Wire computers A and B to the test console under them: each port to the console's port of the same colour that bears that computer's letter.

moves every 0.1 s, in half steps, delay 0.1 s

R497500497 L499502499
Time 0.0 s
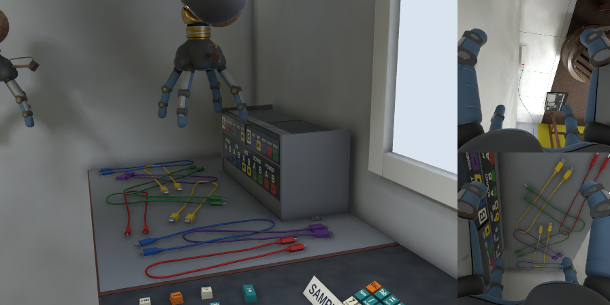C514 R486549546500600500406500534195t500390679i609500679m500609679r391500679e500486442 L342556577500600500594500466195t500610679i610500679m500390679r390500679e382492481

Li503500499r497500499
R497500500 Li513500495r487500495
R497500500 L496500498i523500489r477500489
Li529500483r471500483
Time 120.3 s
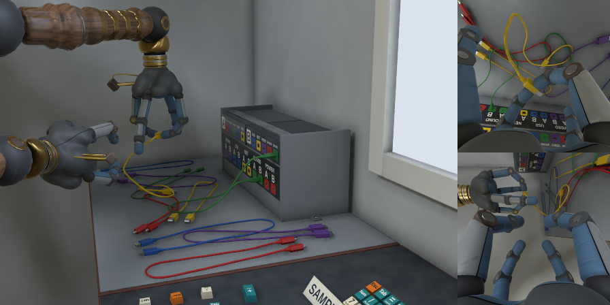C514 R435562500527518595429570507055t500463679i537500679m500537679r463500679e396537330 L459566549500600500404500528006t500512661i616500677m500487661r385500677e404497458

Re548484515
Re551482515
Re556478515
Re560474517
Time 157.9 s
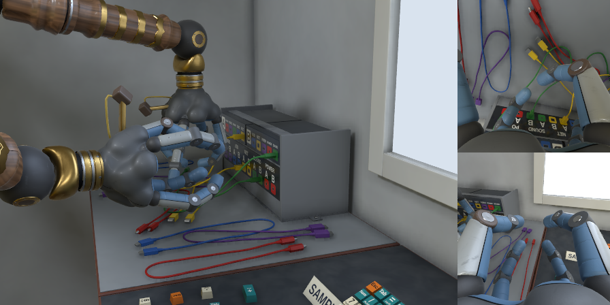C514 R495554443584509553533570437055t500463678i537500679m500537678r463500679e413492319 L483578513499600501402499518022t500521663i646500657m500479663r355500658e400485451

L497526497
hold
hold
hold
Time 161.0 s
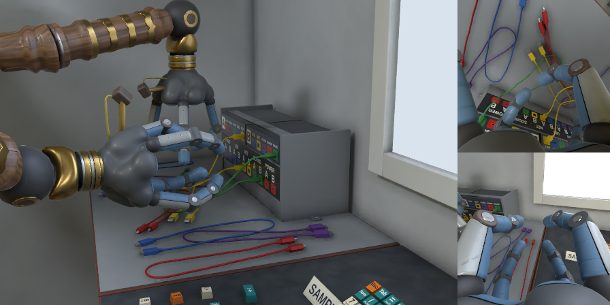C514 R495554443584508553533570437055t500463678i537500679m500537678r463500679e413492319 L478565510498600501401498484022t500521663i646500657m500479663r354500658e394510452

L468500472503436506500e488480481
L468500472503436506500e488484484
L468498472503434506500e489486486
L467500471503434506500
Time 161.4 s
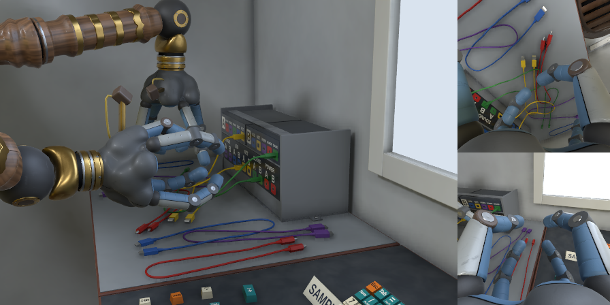C514 R495554443584508553533570437055t500463678i537500679m500537678r463500679e413492319 L471564505494600501421495439022t500521663i646500657m500479663r354500658e389506446

L465500472503436506500e485504490
L467500474504436504500e486502491
L468500472503436506500e489490488
L467500471503436506500e490482487
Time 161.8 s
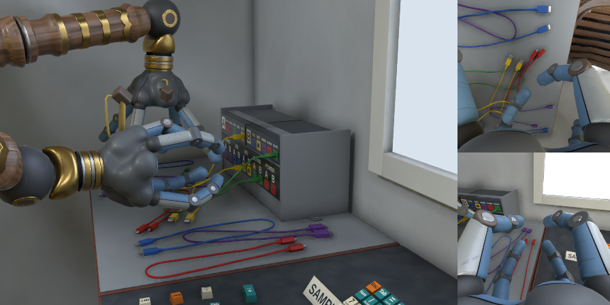C514 R495554443584508553533570437055t500463678i537500679m500537678r463500679e413492319 L464564499491600499460495408022t500521663i646500657m500479663r354500658e384506442

L468500472503436506500e487496490
L467500471503434506500e487502493
L467500474503434506500e485500490
L467500471501436504500e482504490
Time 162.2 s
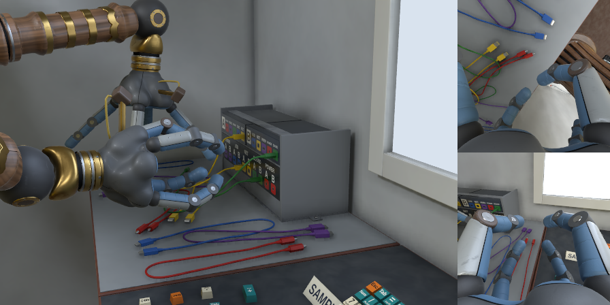C514 R495554443584508553533570437055t500463678i537500679m500537678r463500679e413492319 L456564493488599495509496401022t500521663i646500657m500479663r354500658e379505438

L468502472501436504500
L467512474503438506500
L471530475503442506500
L481566483503462503500e485512495
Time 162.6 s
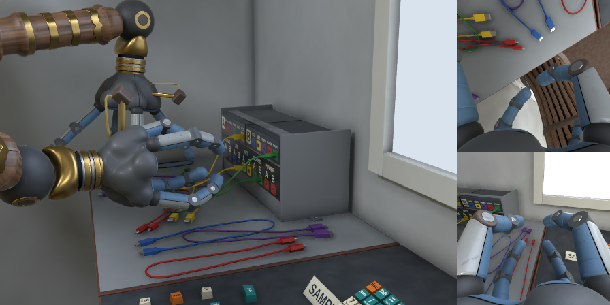C514 R495554443584508553533570437055t500463678i537500679m500537678r463500679e413492319 L449566488488599491555499416022t500521663i646500657m500479663r354500658e372504434

L492596491501484501500e496518504
L496604496500496500500e501528510
L499594499
L499572499
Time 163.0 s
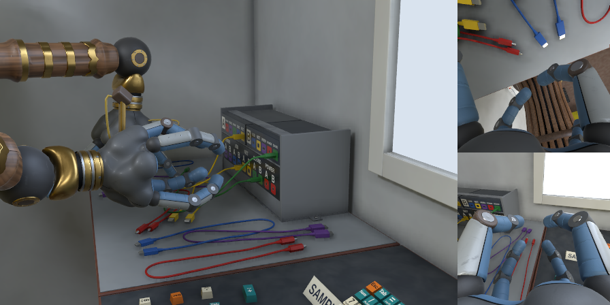C514 R495554443584509553533570437055t500463678i537500679m500537678r463500679e413492319 L447585486488599490565500424022t500521663i646500657m500479663r354500658e369508434

L499548496
L497538497
L500534497
L499532499
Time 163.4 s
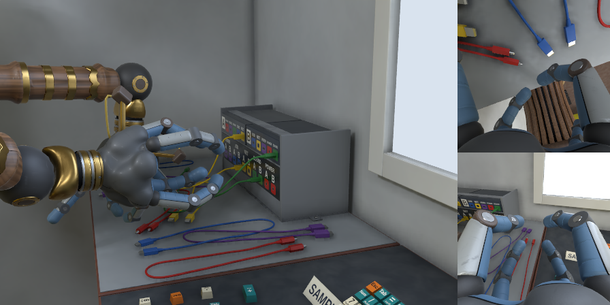C514 R495554443584508553533570437055t500463678i537500679m500537678r463500679e413492319 L447596486488599490565500424022t500521663i646500657m500479663r354500658e368514436

L499528499
L500524497
L500520497
L510514496
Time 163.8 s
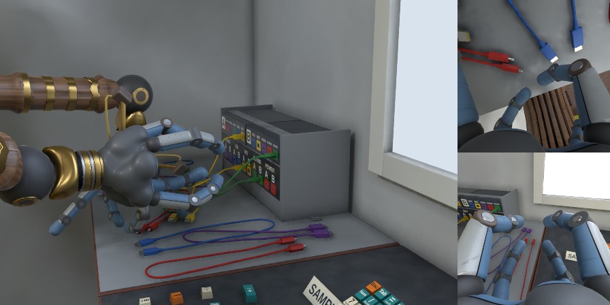C514 R495554443584508553533570437055t500463678i537500679m500537678r463500679e413492319 L448601486489599490565500424022t500521663i648500655m500479663r354500658e368517437

L521510493i497500503
L534506492i496501504
L538504491
L528486492i496503504
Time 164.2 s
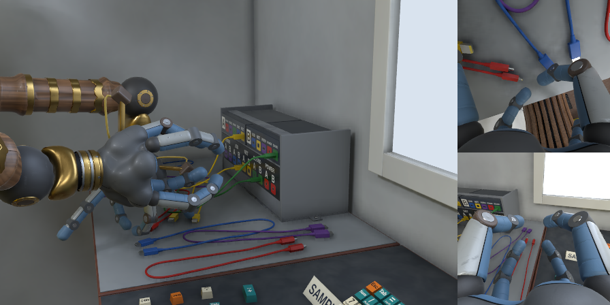C514 R495554443584508553533570437055t500463678i537500679m500537678r463500679e413492319 L453602485490599491565500424022t500521663i648498655m500479663r354500658e370518438

L513466493i497503502
L504460496i498501502
L500466497i501499499
L497482500i504499496e513486502
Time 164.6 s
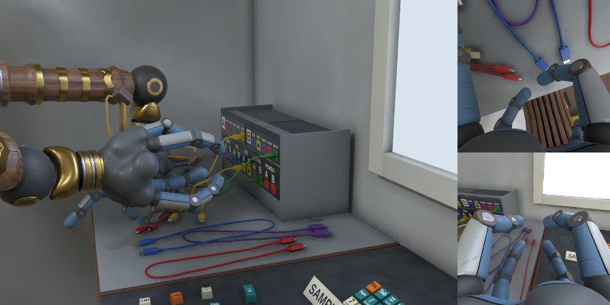C514 R495554443584508553533570437055t500463678i537500679m500537678r463500679e413492319 L456596484489599490565500424022t500521663i643501660m500479663r354500658e373515439

L500494500i503499497e511490503
Li503500497
hold
Li504500496
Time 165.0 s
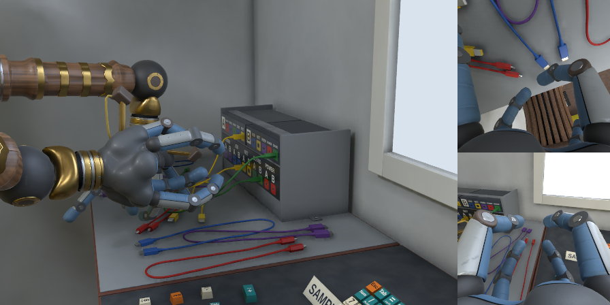C514 R495554443584509553533570437055t500463678i537500679m500537678r463500679e413492319 L456594485489599490565500424022t500521663i643500660m500479663r354500658e374513438

L504490502501494499500
L514474509503486500500
L525454518504476499500
L535438528506468497500
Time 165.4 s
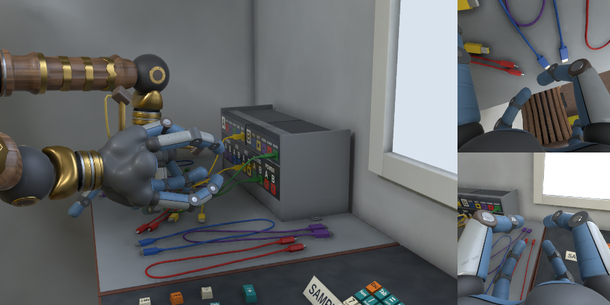C514 R495554442584508553533570437055t500463678i537500679m500537678r463500679e413492319 L458590486490599490570501429022t500521663i643500660m500479663r354500658e375511439

L545420535506460497500
L551406539509454497500i503500497e555444520
L554402542510450496500e553440521
L556400544510450496500i504500496e557440528
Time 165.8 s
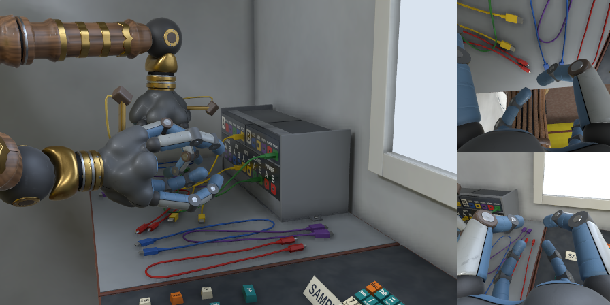C514 R495554443584508553533570437055t500463678i537500679m500537678r463500679e413492319 L469571495494600493589502455022t500521663i643500660m500479663r354500658e384502441

L556400544510450496500e555442531
L556408541509452495500
L545462532507462496500
L529530522504472499500
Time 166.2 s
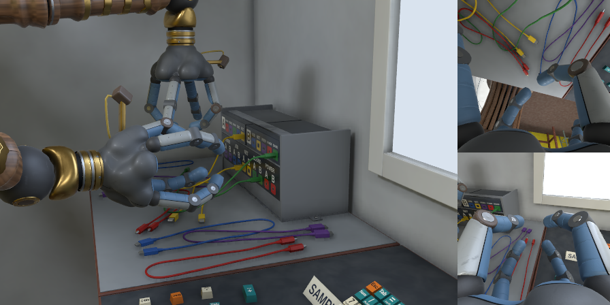C514 R495554443584508553533570437055t500463678i537500679m500537678r463500679e413492319 L481551505499600498600500490022t500521663i643500660m500479663r354500658e394489446

L514588509503486500500
L504614502501496499500e504552516
L497614497
L497600494
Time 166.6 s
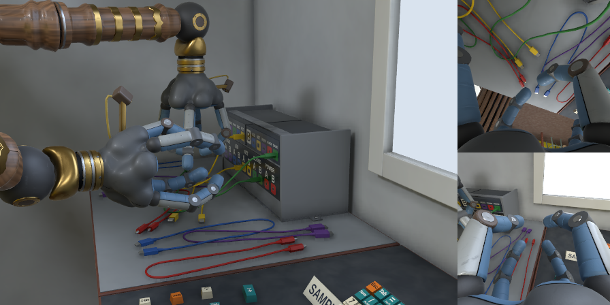C514 R495554443584509553533570437055t500463678i537500679m500537678r463500679e413492319 L484570507499600500600501500022t500521663i643500660m500479663r354500658e397497450

L499576496
L497552497
L499526499
L499508496
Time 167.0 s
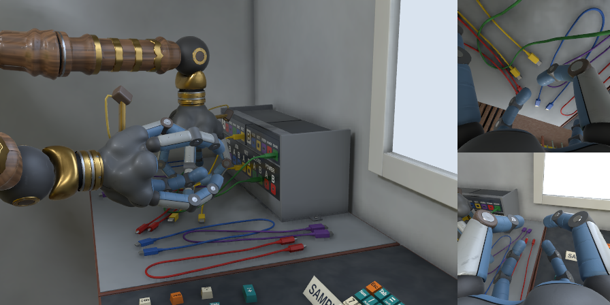C514 R495554443584509553533570437055t500463678i537500679m500537678r463500679e413492319 L484584507499600500600501500022t500521663i643500660m500479663r354500658e395506452

hold
hold
L503518500500498500500
L506536503500496500500
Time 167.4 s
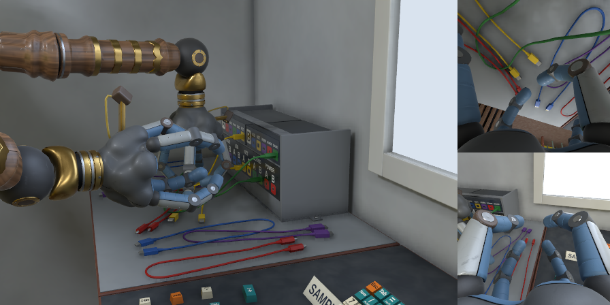C514 R495554442584508553533570437055t500463678i537500679m500537678r463500679e413492319 L484585507500600500600500500022t500521663i643500660m500479663r354500658e395506451

L508556506500494500500e514520523
L510568504501492499500e512526524
L510562504500492497500e512524524
L507550502499494499500
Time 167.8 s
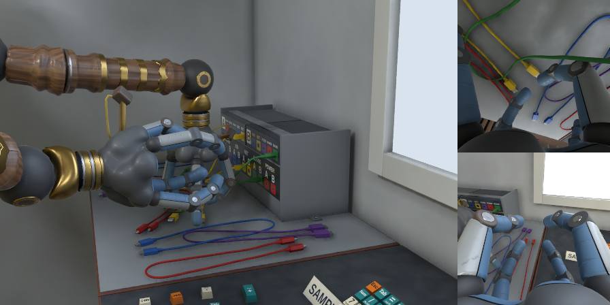C514 R495554443584509553533570437055t500463678i537500679m500537678r463500679e413492319 L486597508499600500600501505022t500521663i643500660m500479663r354500658e397511455

L503536500
L500526500501498499500
L500520497
L500520497t500497500i503500497m500502500
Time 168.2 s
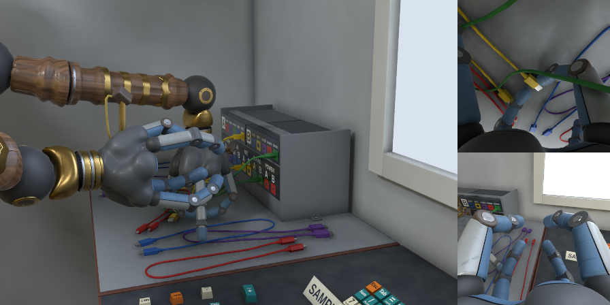C514 R495554443584509553533570437055t500463678i537500679m500537678r463500679e413492319 L487605509500600500600500508022t500521663i643500660m500479663r354500658e397515458

L500514497t500495500m500505500
L499508499
Lt500496500m500505500
L497506497t500496501m500504501
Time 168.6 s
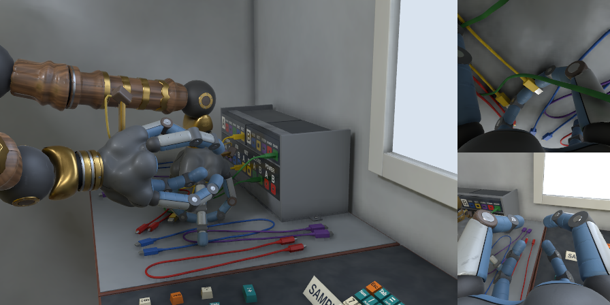C514 R495554443584508553533570437055t500463678i537500679m500537678r463500679e413492319 L487607509500600500600500508014t500517662i642500661m500483662r354500658e397516458

L499508499t500499500m501500500
Lt500494496i502500498m500510494r503500503
Lt500488490i499500501m500519485r507500506
L499504499t500484487i495500504m500525480r508500506
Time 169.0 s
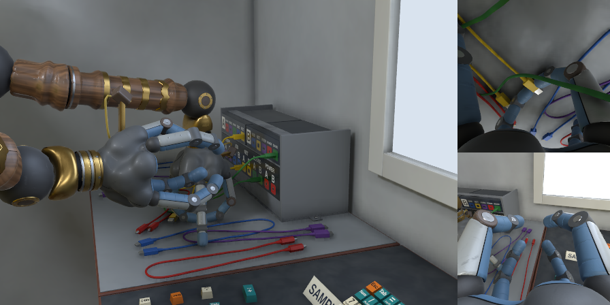C514 R495554442584508553533570437055t500463678i537500679m500537678r463500679e413492319 L487607509500600500600500508011t500515662i642500662m500484662r355500658e397516458

L497494497t500485488i492500506m500523481r508500506
L497482497i491500507r508500506
L497476494500502500500i492500506r508500506
L497474489500504500500i493500505r508500505
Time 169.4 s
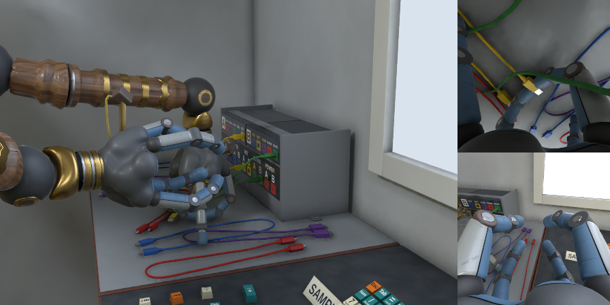C514 R495554443584509553533570437055t500463678i537500679m500537678r463500679e413492319 L487604509500600500600500508009t500514661i634500668m500485661r365500667e397515458

L496472473500510500500i496500502r508500505
L495468455500518500500i498500501r508500505
L490462438500532500500i498500501r508500505e482480473
L485456429501544501500i495500503r507500504e477478467
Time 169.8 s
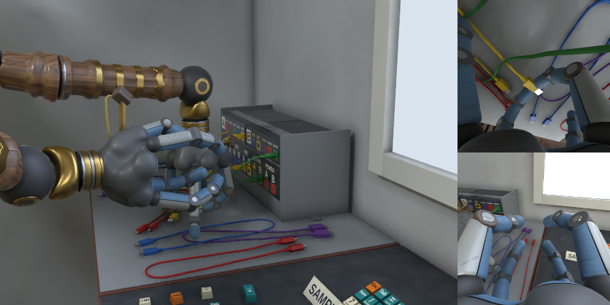C514 R495554443584508553533570437055t500463678i537500679m500537678r463500679e413492319 L486598502501600500600499497009t500514661i629500671m500485661r375500673e395513454

L476452443501556501500e474486470
L468454470500564500500e474494475
L463460494499568501500i497500501e479500484
L462464509501568501500e485504490
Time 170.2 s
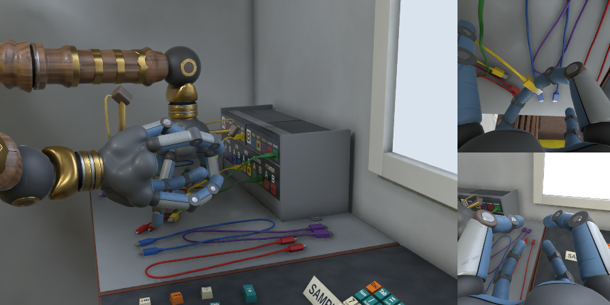C514 R495554442584508553533570437055t500463678i537500679m500537678r463500679e413492319 L480587492501600500589499454009t500514661i624500674m500485661r380500676e387510446

L463464513501568501500i497500501r501500500
L463464513499568501500i496500502
L463464513499568501500i495500502r502500500
L461464515501568501500r503500501e492508497
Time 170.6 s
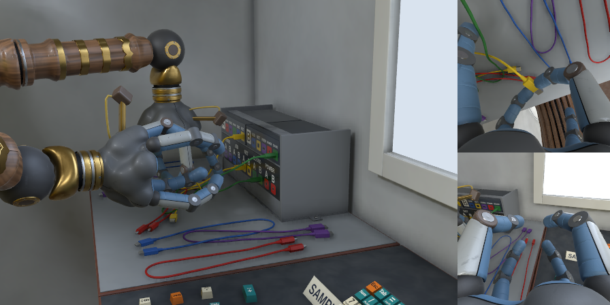C514 R495554443584508553533570437055t500463678i537500679m500537678r463500679e413492319 L472579496501600499554499416009t500514661i620500676m500485661r382500676e382512443

L461462515501568501500e492508497
L461464515501568501500e494510500
L464466518501568501500e500492497
L466468522501568501500e506476494
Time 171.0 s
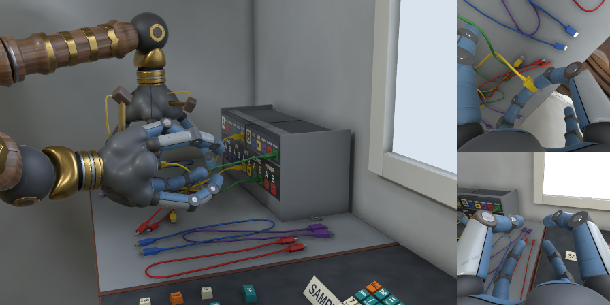C514 R495554443584508553533570437055t500463678i537500679m500537678r463500679e413492319 L464571500501600500505500400009t500514661i618499676m500485661r384500677e378514441

L470472529501568501500e516464496
L472478540501568501500e524464502
L479482550500568503500e532480513
L483484558501568501500e541474519
